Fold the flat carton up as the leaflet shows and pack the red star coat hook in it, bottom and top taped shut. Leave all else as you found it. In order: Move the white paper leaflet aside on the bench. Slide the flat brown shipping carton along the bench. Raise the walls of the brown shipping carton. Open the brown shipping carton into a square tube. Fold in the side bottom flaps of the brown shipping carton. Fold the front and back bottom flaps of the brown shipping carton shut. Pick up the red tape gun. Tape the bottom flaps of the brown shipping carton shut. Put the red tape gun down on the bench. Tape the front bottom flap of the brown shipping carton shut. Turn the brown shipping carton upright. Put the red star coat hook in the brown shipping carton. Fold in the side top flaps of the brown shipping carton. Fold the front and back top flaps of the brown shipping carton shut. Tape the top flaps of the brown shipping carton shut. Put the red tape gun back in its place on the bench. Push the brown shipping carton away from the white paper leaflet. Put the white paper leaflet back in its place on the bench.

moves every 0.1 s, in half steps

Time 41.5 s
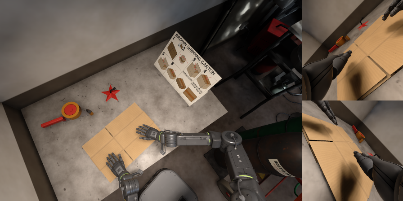C569 R522754281494600503409493541025t546587562i523620581m504629586r485622582l466604570e619696267 L480754239495600505569507428025t547413563i522379582m504372586r485378582l467397571e503722144

R465462518511522520500 L492484500497492477500e476490515
R452446525514532526500 L489478500496488467500e460482520
R449442528515534527500 L487476499495488463500e449476520
R453442529514536528500 L487474499496488462500e445472515
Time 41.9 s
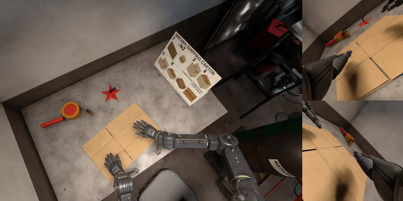C569 R514746285482598512419478555025t546587562i523620581m504629585r485622582l466604570e617701264 L479751239512599503573493432025t547413563i522379582m504372586r485378582l467397571e498720147

R456442529513538527500 L487474499496490462500e425460509
R462442529510540527500 L487474499497490463500e424456505
R466442531508542526500 L486476497499490462500e429458502
R470444532507542524500 L486474497499490462500e446466503
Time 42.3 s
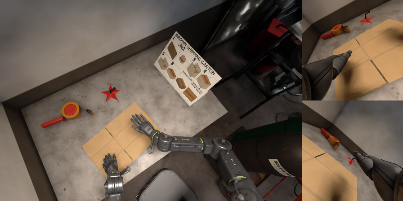C569 R507736291471593522438464570025t546587562i523620581m504629585r485622582l466604570e611706259 L478747239533594502574476437025t547413563i522379582m504372586r485378582l467397571e486714148

R474444534503542523500 L486474497502490462500e459472501
R480446537498542521500 L487474499502490462500e465474501
R484448538496542521500 L486474497504490462500e465474496
R490452538490542521500 L484474499506490463500e465472493
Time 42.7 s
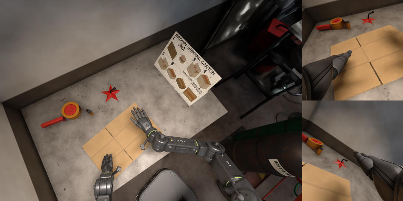C569 R503727298466589529462459583025t546587562i523620581m504629585r485622582l466604570e603710256 L476743239553585506570460441025t547413563i522379582m504372586r485378582l467397571e479709148

R494454540486540520500 L482474498509490463500e466472489
R501460538480538520500 L479476498510488465500e469474486
R507466538476534518500 L477478497513488465500e470476481
R513474535472530520500 L475480497514486466500e473478479
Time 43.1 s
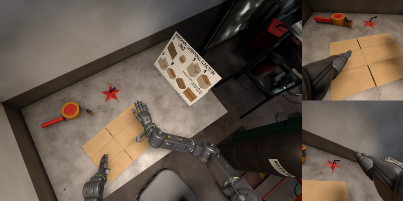C569 R503721304462589526485467593025t546587562i523620581m504629585r485622582l466604570e596711255 L473739239568571515565450442025t547413563i522379582m504372586r485378582l467397571e474705145

R517480534467526518500 L472482497517482469500e476482476
R521488530465522521500 L469484497517480472500
R524496527462518521500 L467488496517478475500
R527502524462514524500 L466492497519476476500
